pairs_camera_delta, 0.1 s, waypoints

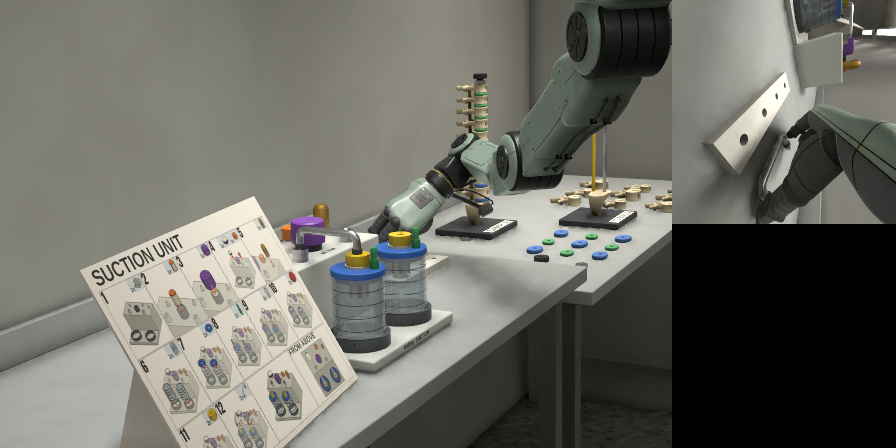R 97 62 2230, -52 69 50, -52 21 -83, 82, tips 20 -13 147, 20 123 149, 8 53 90, -13 49 80. Base. Camera 568, -4 -98 -22

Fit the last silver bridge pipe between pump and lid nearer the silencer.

position x=+1 y=+9 z=+2 rotation rx=+0.1 ry=+0.1 rz=+0.0 grip=+1 thumb thumb_x=+0 thumb_y=-1 thumb_z=+0 index index_x=+0 index_y=+3 index_z=-1 middle middle_x=+0 middle_y=+0 middle_z=+0 ring ring_x=+0 ring_y=+0 ring_z=+0 | base forward=+0 left=+0 turn_left=+0.0
